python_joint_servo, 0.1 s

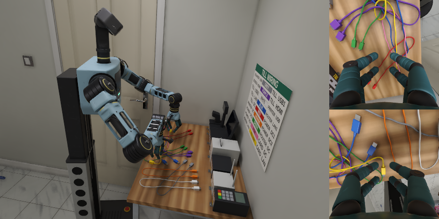R joints 40 33 -78 113 45 -89 -170, 333 -76 79, 0 0 -100, -41 -91 0, 22, tips 19 -19 131, 19 19 131, -19 19 131, -19 -19 131. L joints 42 37 -60 98 53 -91 19, 451 159 113, 0 -1 -100, -85 52 -1, 24, tips 18 20 131, 19 -20 131, -19 -20 131, -19 20 131. Torso joints 869. Base. Camera 254 -1029 798, 10 91 -41, 99 -8 6
right.servo_j([0.702, 0.583, -1.369, 1.964, 0.793, -1.556, -2.976])
right.gripper.move(0.022)
right.move_thumb(0.019, -0.019, 0.131)
right.move_index(0.019, 0.019, 0.131)
right.move_middle(-0.019, 0.019, 0.131)
right.move_ring(-0.019, -0.019, 0.131)
left.servo_j([0.732, 0.640, -1.050, 1.710, 0.930, -1.594, 0.331])
left.gripper.move(0.024)
left.move_thumb(0.018, 0.020, 0.131)
left.move_index(0.019, -0.020, 0.131)
left.move_middle(-0.019, -0.020, 0.131)
left.move_ring(-0.019, 0.020, 0.131)
torso.move(0.869)
base.move(0.000, 0.000, 0.000)

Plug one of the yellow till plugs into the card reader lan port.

right.servo_j([0.710, 0.576, -1.417, 1.947, 0.785, -1.516, -2.984])
left.servo_j([0.734, 0.641, -1.050, 1.708, 0.930, -1.595, 0.328])
left.move_middle(-0.019, -0.021, 0.131)
left.move_ring(-0.019, 0.021, 0.131)
